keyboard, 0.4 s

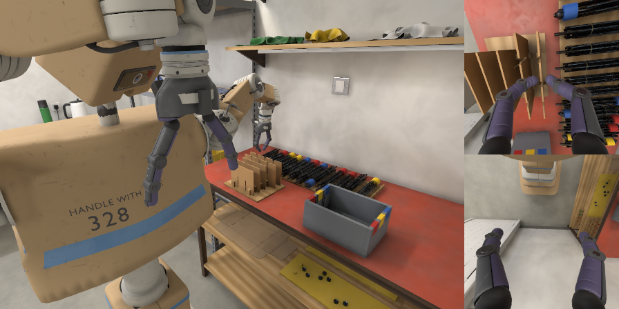R -60 179 344, 0 100 0, 74 0 67, 126, tips 0 -74 146, 0 74 147. L 132 475 1202, -7 99 9, 78 0 62, 12, tips 0 15 146, 0 -14 146. Base. Camera 1447, -1 39 92, 100 4 0

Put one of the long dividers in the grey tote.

L> a1 r1 w1 q1
